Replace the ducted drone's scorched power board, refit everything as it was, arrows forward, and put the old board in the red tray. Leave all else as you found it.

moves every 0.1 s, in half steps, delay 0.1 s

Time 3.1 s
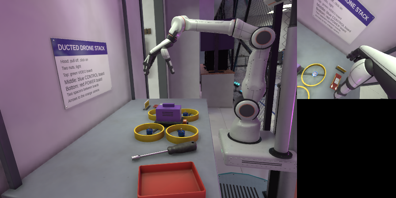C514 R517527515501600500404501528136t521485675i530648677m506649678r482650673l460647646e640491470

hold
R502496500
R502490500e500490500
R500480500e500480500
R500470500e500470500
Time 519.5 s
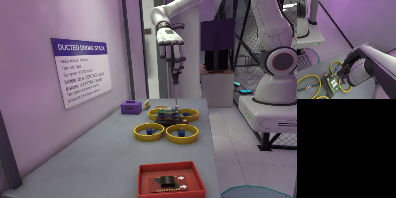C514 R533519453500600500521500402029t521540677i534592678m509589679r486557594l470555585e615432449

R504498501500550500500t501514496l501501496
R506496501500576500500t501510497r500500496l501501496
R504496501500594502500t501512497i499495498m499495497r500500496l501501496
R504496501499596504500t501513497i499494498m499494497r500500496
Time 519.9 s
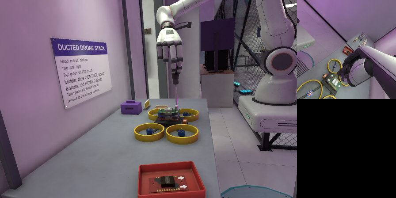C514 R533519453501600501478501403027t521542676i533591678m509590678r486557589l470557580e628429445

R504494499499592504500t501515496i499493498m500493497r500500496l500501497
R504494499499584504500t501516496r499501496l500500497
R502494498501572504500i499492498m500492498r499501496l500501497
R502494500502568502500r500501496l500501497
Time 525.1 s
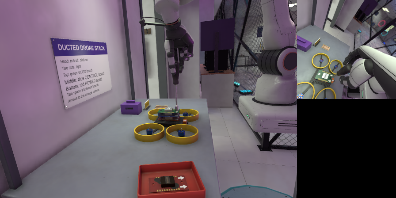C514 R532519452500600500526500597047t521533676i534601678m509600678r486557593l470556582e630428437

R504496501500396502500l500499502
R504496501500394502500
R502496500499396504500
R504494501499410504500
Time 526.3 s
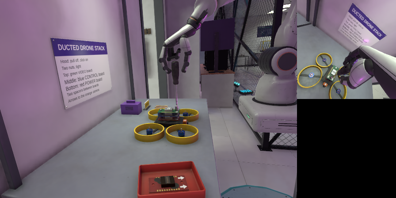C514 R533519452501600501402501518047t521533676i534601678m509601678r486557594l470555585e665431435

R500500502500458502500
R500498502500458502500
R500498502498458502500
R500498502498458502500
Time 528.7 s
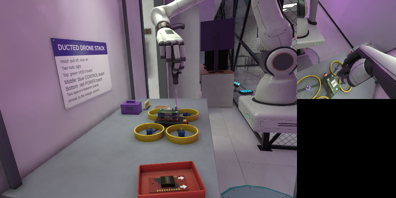C514 R533519452500600500516500401026t521541676i534588678m509588678r486557593l470555584e617431448

R504496503498576502500t504531490i498487496m499485494r500500496l501501496
R504494501500592502500i498487496r500500496l501501496
R504494501500596502500t506530490m499484493r500500496
R504494499499592504500r499501496l500501497
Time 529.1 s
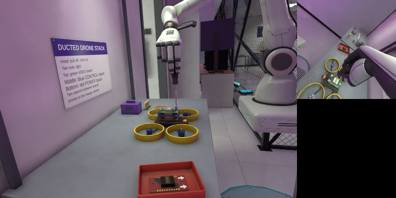C514 R533519452502600500459501409023t519543676i534587678m509588678r486557588l470557579e633428443

R504494501501584504500r499501496l500501497
R504494499501576504500
R502494498502570502500t509530490m499483493r500501496l500501497
R502494500502560502500
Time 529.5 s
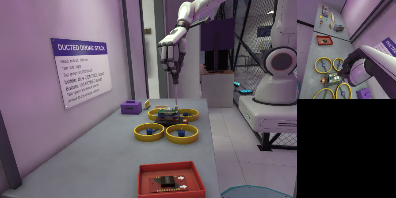C514 R533519452501600499415501448023t517543676i534586677m509589678r486558584l470558576e651428435

R502496500502552502500r500501497l500501497
R502496500502548502500t512531490r500502498
R502496500502548502500
R502498500502546500500
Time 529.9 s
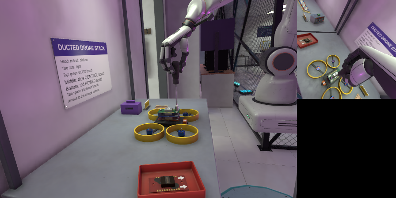C514 R533519452500600499401500483023t516543676i533585677m509589678r486560580l469559572e660430433

R502500500502544500500t514531489r499502499
R502500502500542500500
R502502502500544500500
R502502502500546498500t516531490m499481492
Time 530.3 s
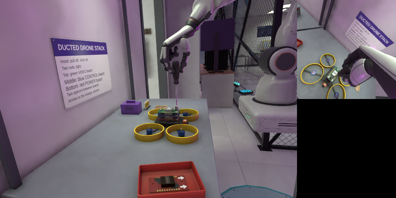C514 R533519452500600499401500511022t515543676i533585677m509589678r486561579l469559572e664431434

R502502500500546498500
R502504500500548498500t518531490
R502504500500550498500
R502504502500550498500t523531489i498493497m497478491
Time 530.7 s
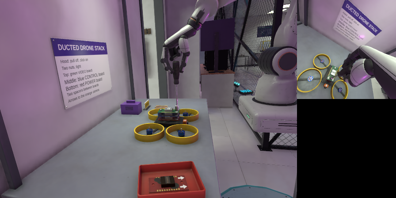C514 R533519452499600500411499545021t510544675i533582676m511591678r485561579l469559572e665431439

R502506502500560498500t525531490
R502506502498578498500t527531490
R502506500499590496500
R502508500499598496500t523530489i497490497m499479491
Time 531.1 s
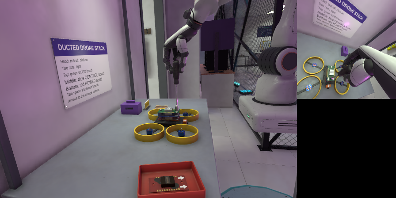C514 R532519452498600499441499581021t513545675i534584676m509590678r485561579l469559572e653429441

R502508500499598496500
R504508501499582494500
R502510498499558494500
R504510499499532496500
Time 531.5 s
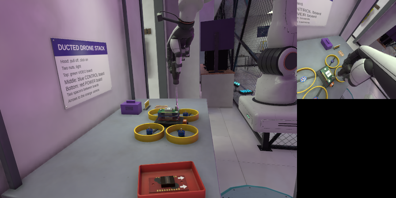C514 R532519453498600501497499600021t515545675i534585677m508590678r485561579l469559572e635428438

hold
hold
hold
R504510503496490497500t522528491m499482493
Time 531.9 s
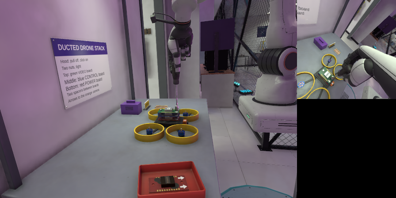C514 R532519452498600501504499600021t513545675i534584677m508590678r485561579l469559572e634428438

R501510504498474498500t521524492i497492497m499483493
R504510503498468498500t519522493i497493497
R504510501498472498500t517520494m500484493
R506506501498482498500t515519495i497492498m501486494
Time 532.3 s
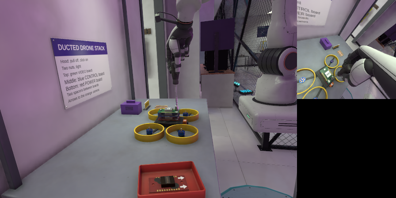C514 R532519453499600501483499598022t518544676i534586677m507588678r485561579l469559572e641428439

R504502501498492500500t510514497i498494499m501490496
R504502501498502500500t502505499i499497500m500497499
R504502501500512498500t498500499i500500499m499501500
R502502500500522498500t498500499i500501499m499502500
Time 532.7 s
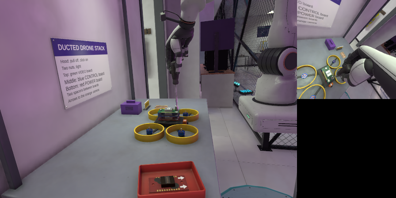C514 R532519453499600500478500597024t519543676i534587678m508589678r485561579l469559572e642428440

R500502500498528500500t500499500i500502500m500502500
R502502500498540500500t501498500i500502500m500502500
R502500500498554498500t502495500i500506500m500506499r500499502l500499502
R500500500498572498500t503490500i500512500m501509499r500500505
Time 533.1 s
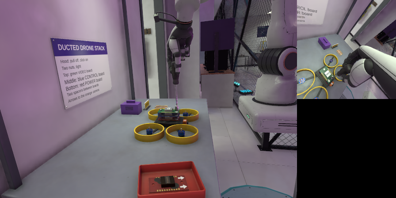C514 R532519453499600500503500600029t518541676i534589677m507592678r485561579l469559572e632428438

R500500502498586498500t503492501i500510501m501508500r500499506l501497507
R500502502498592498500r501495507l501498505
R500500502498594498500m501501500r500497508l502497505
R502500502498594498500t500501500l501499506
